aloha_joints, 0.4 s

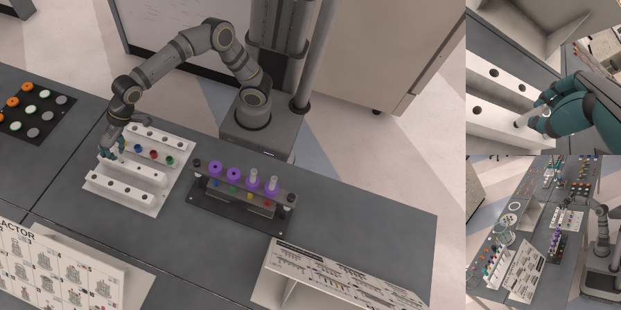R joints 83 26 58 85 -19 45 -5, 485 -293 123, 0 0 -100, 94 -35 0, 10, tips 13 31 104, 19 55 104, 3 52 103. Torso joints 377. Base. Camera 830 205 990, -47 -17 -86, -38 93 2
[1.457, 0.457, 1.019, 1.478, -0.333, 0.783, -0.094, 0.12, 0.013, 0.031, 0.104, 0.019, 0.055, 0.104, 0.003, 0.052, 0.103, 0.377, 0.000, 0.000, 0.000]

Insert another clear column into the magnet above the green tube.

[1.405, 0.438, 1.025, 1.272, -0.309, 0.988, -0.106, 0.00, 0.013, 0.038, 0.102, 0.018, 0.050, 0.103, 0.003, 0.050, 0.103, 0.377, 0.000, 0.000, 0.000]
